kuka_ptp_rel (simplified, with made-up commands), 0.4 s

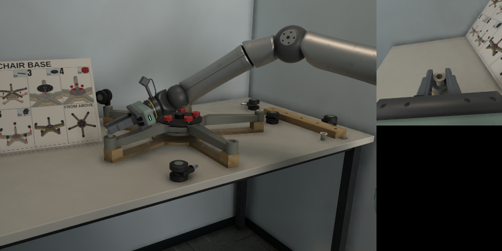R joints 5 72 28 57 72 35 60, 826 273 102, 49 81 -33, 85 -52 0, 24. Torso joints 460. Camera 75 974 427, 54 -79 -30, -82 -57 1

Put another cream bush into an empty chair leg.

PTP_REL {A1 -0.15, A2 1.32, A3 0.13, A4 -0.84, A5 0.10, A6 0.00, A7 -0.73}
GRIP(0.4)
